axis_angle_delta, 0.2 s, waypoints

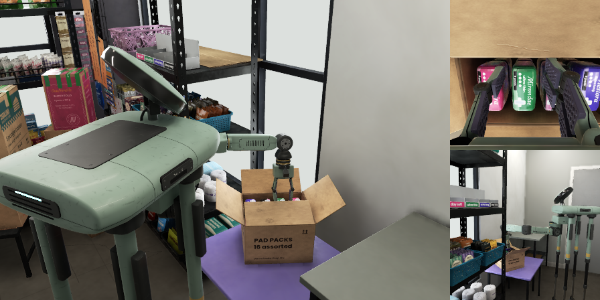R 756 -181 796, -18 -10 -98, -48 88 0, 56. Base. Camera -600 -632 1641, 81 44 -40, 47 -88 -2

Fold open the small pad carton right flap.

position: -0.5 -0.3 0.8; rotation: -0.47 0.88 0.00 4.5; gripper: 5.6
base: 0.0 0.0 0.0
